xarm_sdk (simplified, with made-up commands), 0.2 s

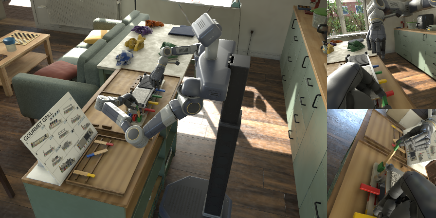R 361 -222 161, 0 0 -100, 26 96 0, 0, tips 21 44 80, 18 45 123, 6 43 75, -10 40 66, -23 39 59. L 422 23 167, -59 -32 -74, -5 93 -36, 4, tips 15 -33 124, 16 -59 125, 6 -45 63, -10 -43 56, -22 -42 51. Base. Camera -85 1356 1154, 20 -79 -58, -96 -27 3
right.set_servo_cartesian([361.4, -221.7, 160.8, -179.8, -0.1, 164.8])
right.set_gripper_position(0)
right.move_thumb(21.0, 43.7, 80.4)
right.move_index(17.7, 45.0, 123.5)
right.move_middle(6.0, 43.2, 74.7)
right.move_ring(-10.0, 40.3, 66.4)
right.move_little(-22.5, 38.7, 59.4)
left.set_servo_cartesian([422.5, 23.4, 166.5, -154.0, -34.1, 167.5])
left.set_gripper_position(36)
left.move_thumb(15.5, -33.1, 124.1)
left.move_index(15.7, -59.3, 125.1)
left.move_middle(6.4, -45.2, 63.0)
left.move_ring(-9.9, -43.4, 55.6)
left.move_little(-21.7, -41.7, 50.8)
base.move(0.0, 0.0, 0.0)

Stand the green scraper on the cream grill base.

right.set_servo_cartesian([361.3, -222.2, 160.7, -179.8, -0.1, 164.8])
right.move_thumb(21.5, 43.8, 79.8)
right.move_index(16.9, 47.6, 124.1)
right.move_middle(6.0, 43.2, 74.6)
right.move_ring(-10.1, 40.2, 66.7)
right.move_little(-22.7, 39.2, 59.2)
left.set_servo_cartesian([422.5, 5.0, 167.2, -165.0, -35.6, 173.8])
left.set_gripper_position(0)
left.move_thumb(17.1, -44.1, 121.0)
left.move_index(17.5, -49.0, 121.8)
left.move_middle(6.3, -44.7, 63.2)
left.move_ring(-10.3, -42.8, 55.7)
left.move_little(-21.0, -40.9, 51.5)
base.move(0.0, -0.1, 0.0)
